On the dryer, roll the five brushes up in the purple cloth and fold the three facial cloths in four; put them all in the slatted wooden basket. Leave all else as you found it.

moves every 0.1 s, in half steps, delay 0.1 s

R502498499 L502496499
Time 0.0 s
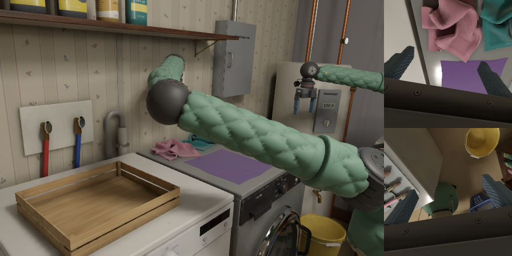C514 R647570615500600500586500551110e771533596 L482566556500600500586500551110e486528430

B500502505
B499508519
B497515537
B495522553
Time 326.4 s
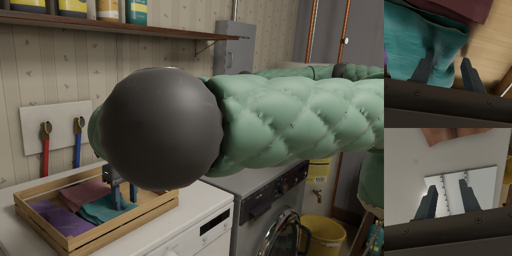C514 R564583598500600500563500578038e690517611 L455604434500600500564500577047e493515317

L506496505
L507496504
L507494504
L506494503
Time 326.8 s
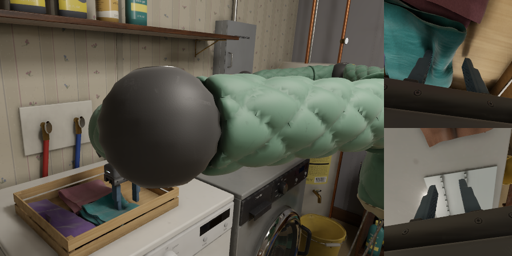C514 R564583598500600500563500578038e690517611 L456604435500600500564500577052e492515318

hold
hold
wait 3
L504496501
L506496503
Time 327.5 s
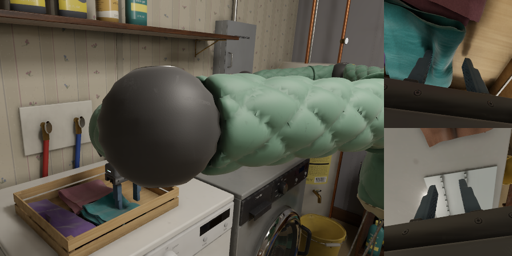C514 R564583598500600500563500578038e690517611 L456604435500600500564500577052e492515318

hold
hold
hold
L501482499
L500466497
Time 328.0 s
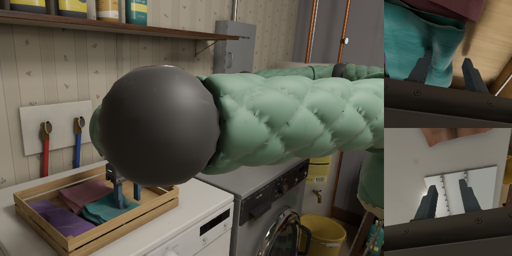C514 R564583598500600500563500578038e690517611 L457604435500600500564500577052e492514318

L501458499
L501458501501500501500
L502456504
L502458510499500501496
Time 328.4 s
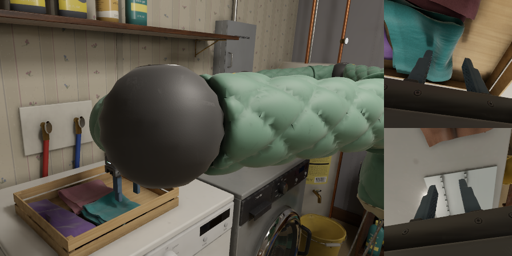C514 R564583598500600500563500578038e690517611 L456596435500600501564500576052e493514316

L503456517
L505456524500500500494e484476532
L508460527e484476532
L508464529e481480537
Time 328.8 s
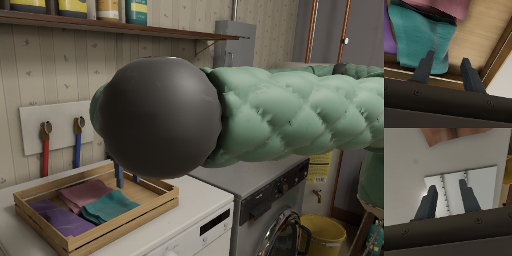C514 R564583598500600500563500578038e690517611 L457588439500600500564500577046e492510319

L511472532
L511476538500500500496
L514478543
L516480548
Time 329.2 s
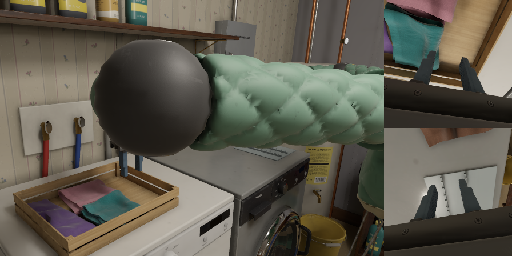C514 R564583598500600500563500578038e690517611 L458583446500600500564500576042e489507325

L517484552
L519486553
L514490535
L507494513500500500497
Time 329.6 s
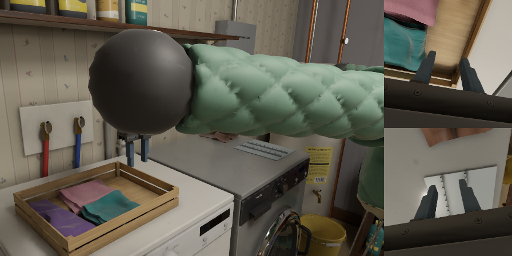C514 R564583598500600500563500578038e690517611 L461580456500600500564500576042e485505333

hold
L504496498500500500497
hold
hold
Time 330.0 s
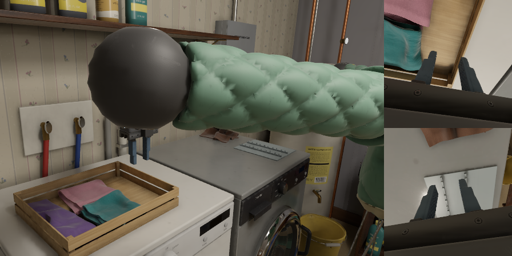C514 R564583598500600500563500578038e690517611 L461580457500600500564500577039e485505333

hold
R493500507 L509498534e483486547
R485502513 L516496567e473478579
R481504518500498500500 L520496590e468476601
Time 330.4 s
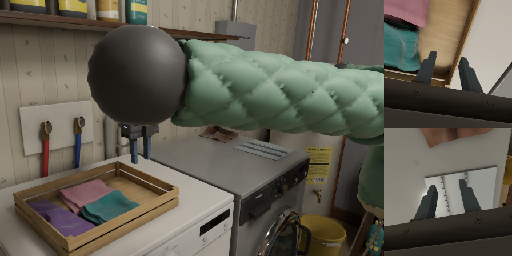C514 R562583599500600500563500578038e689517611 L463580463500600500565500576039e483503340

R481506518 L520498587
R482506513500498500500 L522498584
R483506512 L524494586
R483508512500498500500e466504498 L525494587501502501500e480488602
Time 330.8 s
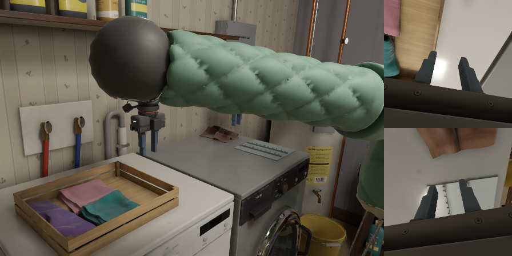C514 R558586602500600500562500578038e684518611 L466580482500600500564500576039e478500357

R485510513 L524496586e485486604
R485510513500498500500 L525498587
R486512512500498500500 L525498587500500500500
R485512510500496500500 L527498591
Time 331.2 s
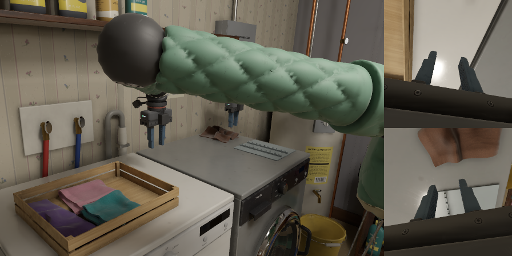C514 R554588605500600499561500579038e680518610 L471581500500600500565500576039e476497375

R483516509 L525496593500502500497e496502612
R483520509501496501500 L531498598e501500616
R485522510501494501500 L531498598501502501500e505502614
R486522509 L531498595501504501500e509506613
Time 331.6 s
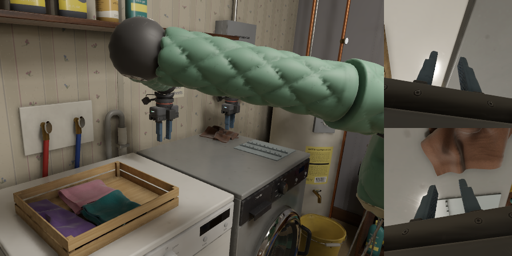C514 R550593607500600500558500581038e677520610 L477581520500600499566500575036e476496396

R487522507500496500500 L528498593
R490522505 L527498586
R493522504500498500500 L523500574500502500500
R494520500 L523500566e517512584
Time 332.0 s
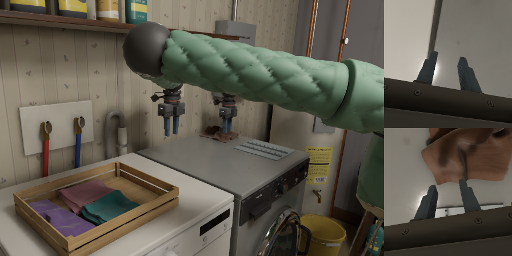C514 R548598609500600500557500582038e674523610 L482581538500600499567501574036e478497413

R496518499 L523498557
R497516500 L520498552
R499518499 L517498546
R499518499 L515500542
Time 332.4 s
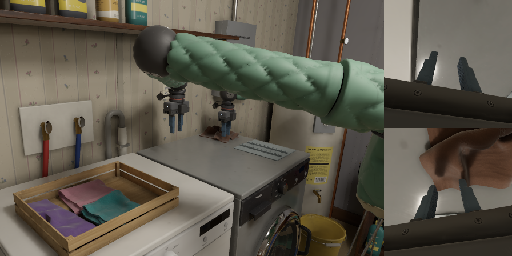C514 R547603610500600500556500583038e673525610 L486581549500600499568501574036e481497425

R499516499 L514500538
R499516499 L514500532e516514550
R500514497 L512498525e514510541
R500508497 L509496514
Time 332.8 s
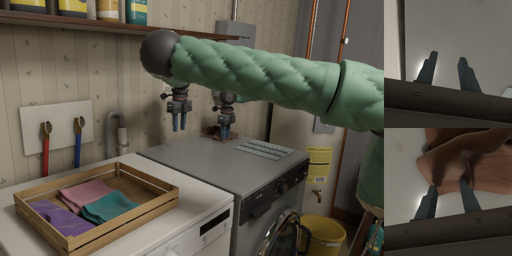C514 R547607610500600500556500583038e672527609 L489582557500600499568501574036e484498432

R500500497
L500496497
hold
hold
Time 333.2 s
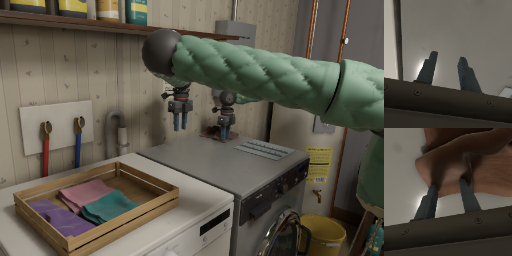C514 R547607610500600500556500583038e672527609 L489582558500600499568501574036e484498433

hold
L500498497
L498498496
hold
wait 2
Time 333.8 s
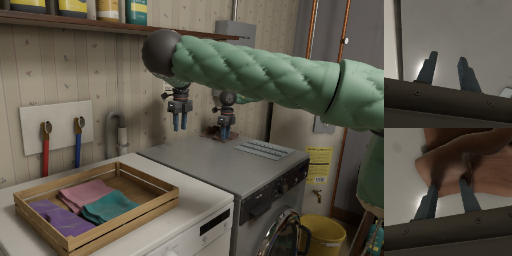C514 R547607610500600500557500583038e672527609 L489582557500600499568501574036e484498433

hold
R497500492
R494502486
R493504487
R497504494500500500497
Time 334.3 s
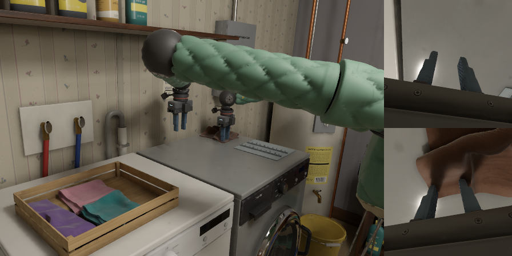C514 R546608608500600500556500583038e671528609 L489582557500600499568501574036e484498433

R501506499
R503506497
R503506497
R501504499501500499497
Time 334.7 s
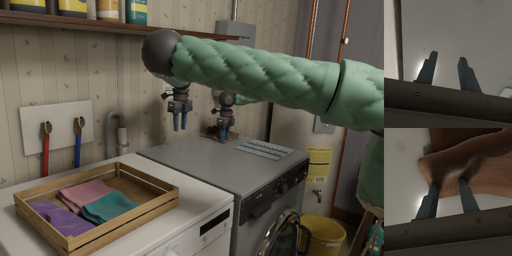C514 R546609608500600500556500583035e671528609 L489582557500600499568501574036e484498433

R503504500
R504506501500500500497
hold
R506504503500500500496
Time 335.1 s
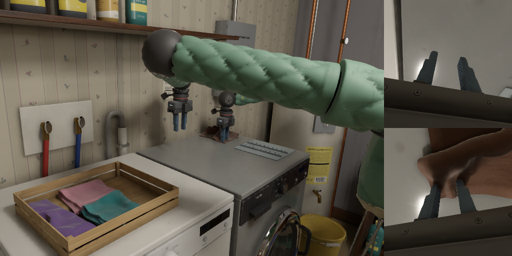C514 R546609609500600500556500583029e671528609 L489582557500600499568501574036e484498433

R506504503
R506504503500500500496
R506504503
R506504503501500499496
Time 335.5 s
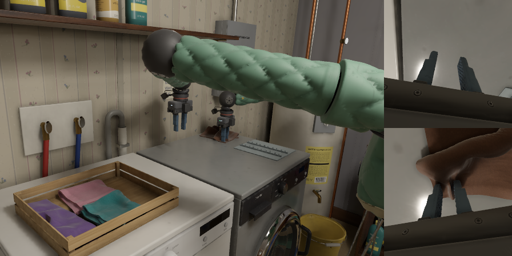C514 R547609609500600500556501583021e672528609 L489582557500600499568501574036e484498433

R506504503
R504504501500500500496
R506504503500500500500
R506504503500500500497
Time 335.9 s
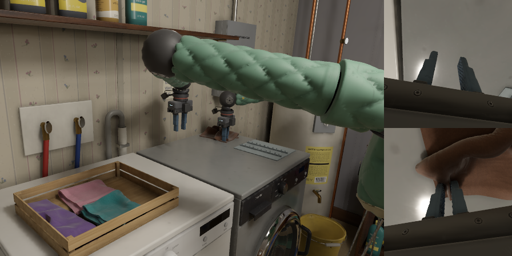C514 R547609610500600500556500583013e672528609 L489582557500600499568501574036e484498433

R506506503
R504504501501500499497
R506504503
R504504501500500500497
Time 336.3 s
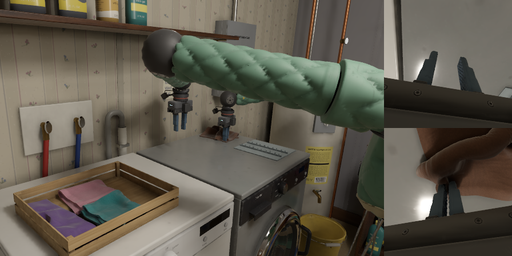C514 R548609611500600500556500583006e673528609 L489582557500600499568501574036e484498433

R504504501
hold
R504506498501500499500
hold
R501504499501500499506
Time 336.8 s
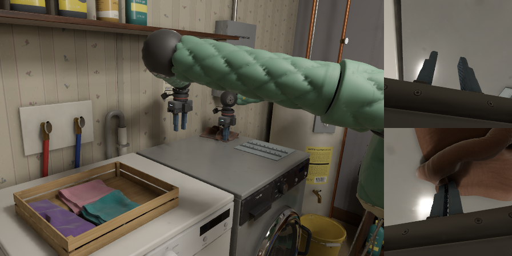C514 R548609612500600500556500583004e673528610 L489582557500600499568501574036e484498433

hold
hold
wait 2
R504492496
R505480494
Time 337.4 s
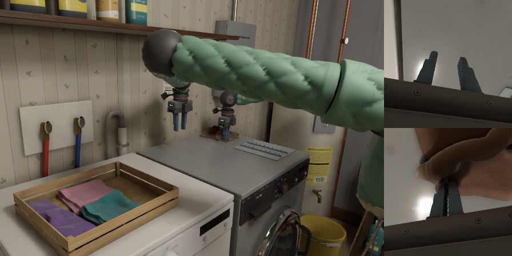C514 R548609612500600500556500583004e673528610 L489582557500600499568501574036e484498433

R507474490
R508472486
R512474476500504503500
R516476468500506508500
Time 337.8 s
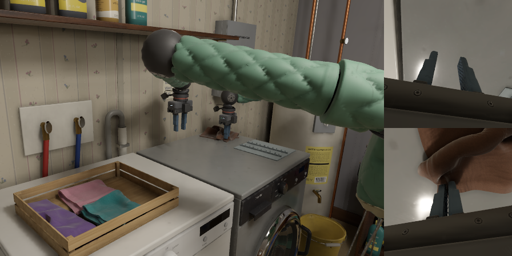C514 R549605610500600500556500583004e676526610 L489582558500600499568501574036e484498433

R519480463500506511500
R520484461500506514500
R519490460500508511500
R517494464500506511500
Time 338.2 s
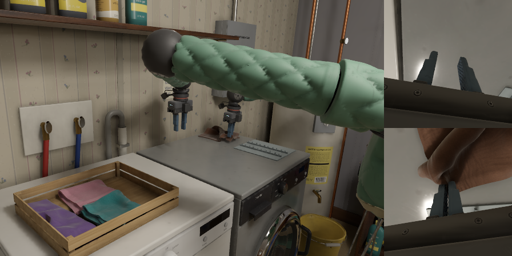C514 R553601603491600501560504580004e684526611 L489582557500600499568501574036e484498433

R516496466500506508500
R516496468500504508500
R515496470499504507500
R513496474499504507500
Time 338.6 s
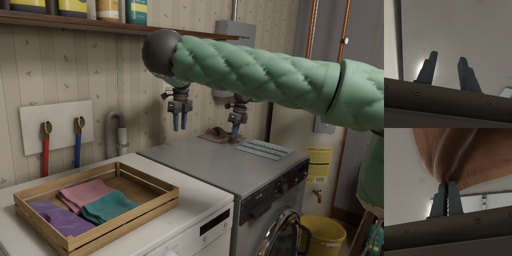C514 R557601597485599502562508578004e690527611 L489582557500600499568501574036e484498433

R509496481
hold
hold
R500498497
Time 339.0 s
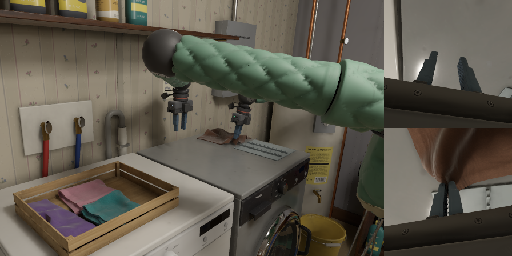C514 R558601594483599501563510577004e692527611 L489582557500600499568501574036e484498433

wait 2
L501496496
L503498503
L511502535501496501500
L523506571501494501500
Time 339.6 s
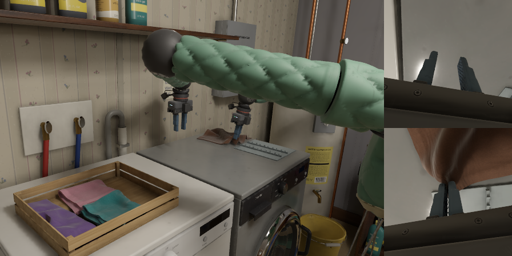C514 R558601594483599501563510577004e692527611 L489582558500600500568501574036e485499436

L532510591500492500500e544530608
L532512591501492499500e549530609
L531512584503492500500e548534598
L531512578501492501500e552538596
